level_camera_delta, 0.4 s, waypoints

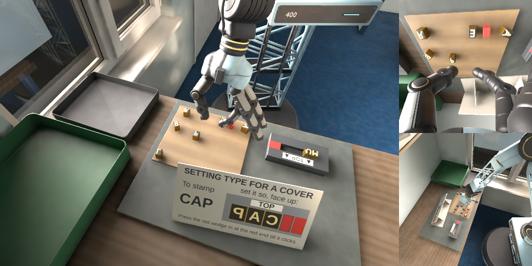R 47 457 391, -17 95 -26, 91 4 -41, 29, tips 0 -27 176, 30 124 157, 0 25 178, -30 125 157. Camera 568, 1 81 59, 100 -1 0

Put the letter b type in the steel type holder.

R430511518510548483501t500500500i500500500m500499500r500500500
